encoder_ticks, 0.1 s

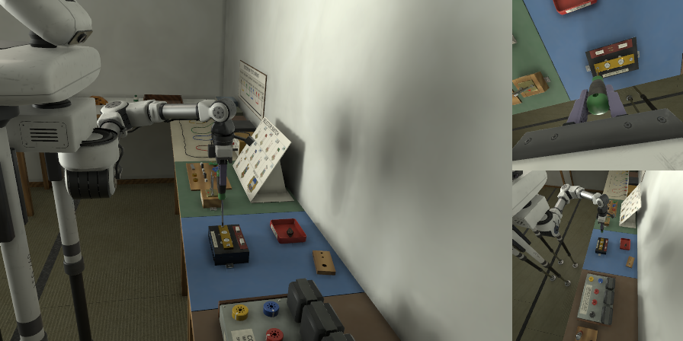R joints -95 98 75 121 76 98 -31, 574 221 227, 2 0 -100, 5 -100 0, 31. Torso joints 665. Base. Camera 491 -907 709, 16 92 -37, 99 -14 7
963,3162,2896,3423,2908,3161,1699,31,665,0,0,2048

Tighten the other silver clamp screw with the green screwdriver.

963,3159,2904,3418,2908,3162,2034,22,665,0,0,2048
